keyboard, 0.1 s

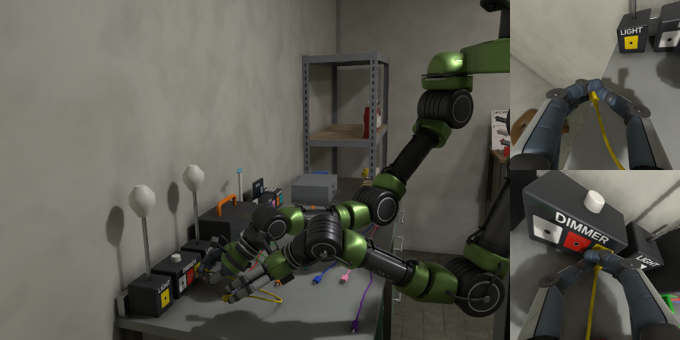R -155 485 1061, -75 47 47, 16 -56 81, 0, tips 0 -6 142, 12 -6 140, -12 13 146. L -66 443 851, -88 44 -19, 1 41 91, 0, tips 0 8 144, 12 1 143, -12 -13 147. Base. Camera 526, -1 20 98, 100 4 0

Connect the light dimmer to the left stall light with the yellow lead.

-
